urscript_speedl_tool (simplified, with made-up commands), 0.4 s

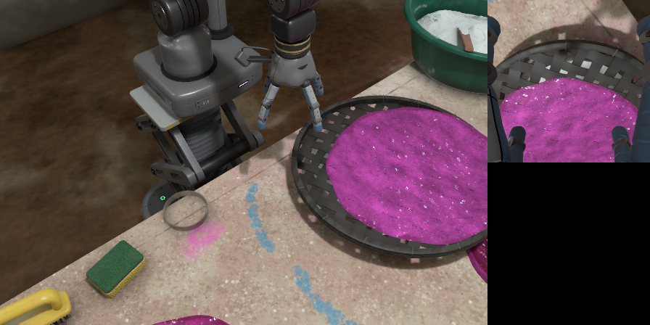R 65 533 612, 2 100 0, 80 -2 60, 126, tips 0 -73 123, 72 0 123, 0 72 123, -72 0 123. Camera 742, -4 75 66, 100 5 0

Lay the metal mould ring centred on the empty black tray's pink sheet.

speedl(in_tool([0.063, -0.206, 0.066, -0.03, -0.01, 0.00]), a=5)
rq_move(0)
set_thumb([0.000, 0.000, 0.000])
set_index([0.000, 0.000, 0.000])
set_middle([0.000, 0.000, 0.000])
set_ring([0.000, 0.000, 0.000])
